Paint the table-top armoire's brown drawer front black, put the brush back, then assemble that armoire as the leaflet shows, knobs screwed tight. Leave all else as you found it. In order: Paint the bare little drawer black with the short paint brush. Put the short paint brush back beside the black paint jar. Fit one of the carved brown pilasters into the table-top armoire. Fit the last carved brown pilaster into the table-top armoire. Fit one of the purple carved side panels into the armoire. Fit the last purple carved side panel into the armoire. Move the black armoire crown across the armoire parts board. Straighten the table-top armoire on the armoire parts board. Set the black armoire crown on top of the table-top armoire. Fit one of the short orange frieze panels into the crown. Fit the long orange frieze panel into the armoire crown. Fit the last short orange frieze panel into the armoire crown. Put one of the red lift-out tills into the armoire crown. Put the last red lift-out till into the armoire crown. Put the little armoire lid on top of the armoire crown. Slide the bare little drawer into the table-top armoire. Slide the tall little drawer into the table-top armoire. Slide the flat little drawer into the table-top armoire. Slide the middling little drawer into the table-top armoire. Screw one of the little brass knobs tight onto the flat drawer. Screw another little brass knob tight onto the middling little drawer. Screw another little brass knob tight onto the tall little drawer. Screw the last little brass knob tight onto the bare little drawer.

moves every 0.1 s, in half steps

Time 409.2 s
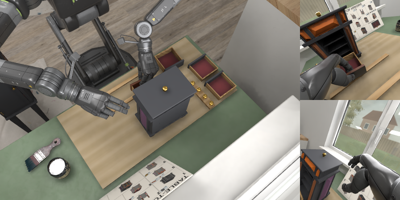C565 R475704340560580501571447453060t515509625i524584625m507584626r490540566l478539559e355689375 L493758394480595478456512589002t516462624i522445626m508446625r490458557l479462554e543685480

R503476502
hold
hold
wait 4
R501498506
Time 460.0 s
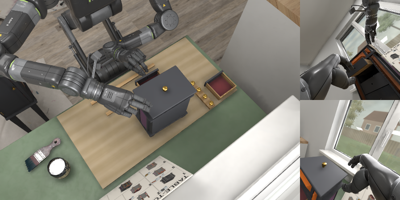C565 R493703340561579502571447454060t515509625i524584625m507584626r490540566l478539559e374688375 L496737391573518435486598512020t515471625i524436625m507436625r490460566l478461559e521750473

L525502467e484514511
L530498457e490506500
L532498454
L534496453
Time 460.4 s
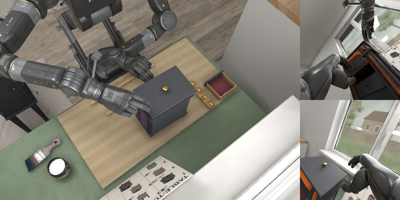C565 R493703340561579502571447453060t515509625i524584625m507584626r490540566l478539559e374688375 L502737382574518435487598512020t515471625i524436625m507436625r490460566l478461559e519751473

L529496462
L521498473
L512498487
hold
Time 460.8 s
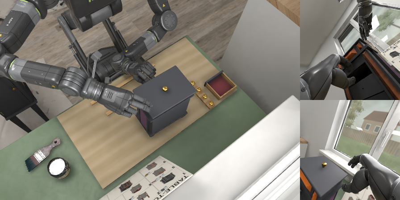C565 R493703340561579502571447454060t515509625i524584625m507584626r490540566l478539559e374688375 L505737377574518435487598512020t515471625i524436625m507436625r490460566l478461559e519749471

L502498501
hold
hold
L488492519t500502500i500497501m500498500
L479488537502500501500
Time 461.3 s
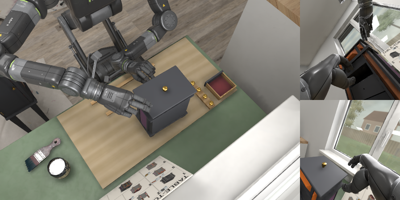C565 R493703340561579502571447453060t515509625i524584625m507584626r490540566l478539559e374688375 L504737379574518435487598512022t514471625i524435625m507435625r490460566l478461559e519750471

L488486549505500506500e514506518
L510488550510500513500
L538492556520500523500
L562498560530500533500
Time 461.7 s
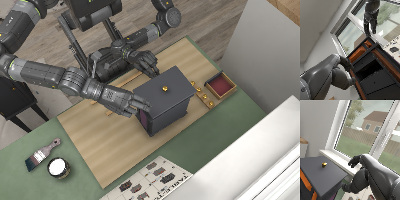C565 R493703340561579502571447454060t515509625i524584625m507584626r490540566l478539559e374688375 L508736389570534437475594523024t514473625i524433626m507434625r490460566l478461559e525751478

L582502557533504540500e560500563
L590508551534506541500e567488564
L600516541535510544500e568480566
L605520530533512545500e568474569
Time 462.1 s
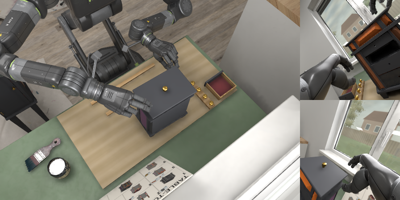C565 R493703340561579502571447454060t515509625i524584625m507584626r490540566l478539559e374688375 L527740399551568447451573547024t514473625i524433626m507434625r490460566l478461559e538750492

L610526524532512544500e568464569
L612528518530512543500e563454566
L615532514530514543500e560448563
L615532514529516545500
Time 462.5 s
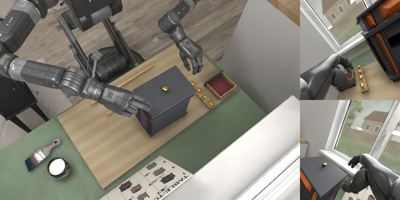C565 R493703340561579502571447454060t515509625i524584625m507584626r490540566l478539559e373688376 L550748402522590462438543566024t514473625i524433626m507434625r490460566l478461559e552741505

L616534516526516545500
L615532517525514544500
L604530519523514540500
L588528519519514535500
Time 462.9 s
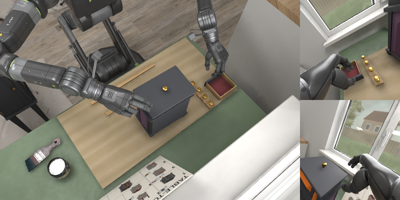C565 R493703341561579502571447454060t515509625i524584625m507584626r490540566l478539559e373688376 L571755406490597478438511578024t514473625i524433626m507434625r490460566l478461559e560731512

L559526515513510525500
L537520511508506516500
L515510504504502508500
hold
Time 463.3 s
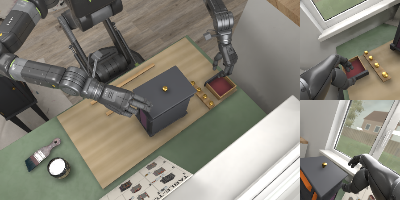C565 R493703341561579502571447454060t515509625i524584625m507584626r490540566l478539559e373688376 L578758407479596484440500580024t514473625i524433626m507434625r490460566l478461559e561728511

hold
L498500503
hold
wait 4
L497498500
